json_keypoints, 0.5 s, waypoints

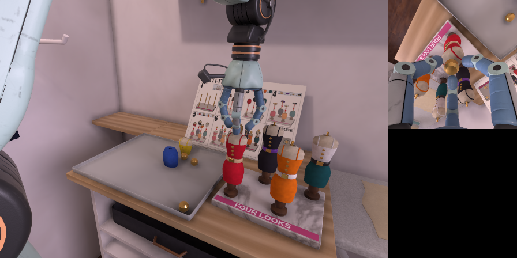R 355 -290 212, -1 0 -100, 98 -20 -1, 36, tips 0 -26 147, 22 13 146, -22 13 146. Base. Camera -143 -244 385, 93 11 -36, 13 -99 3
{"arm": {"points": [356.3, -289.7, 332.2, 327.4, -284.4, 212.5, 382.2, -295.4, 211.8], "thumb": [0.0, -26.1, 146.8], "index": [22.5, 12.9, 146.5], "middle": [-22.3, 13.1, 146.3]}, "base": [0.0, 0.0, 0.000]}

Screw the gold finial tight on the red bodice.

{"arm": {"points": [356.3, -288.4, 332.2, 336.7, -309.6, 212.4, 372.4, -266.6, 212.0], "index": [22.8, 12.7, 147.0], "middle": [-22.4, 13.2, 146.3]}, "base": [0.0, -0.1, 0.000]}
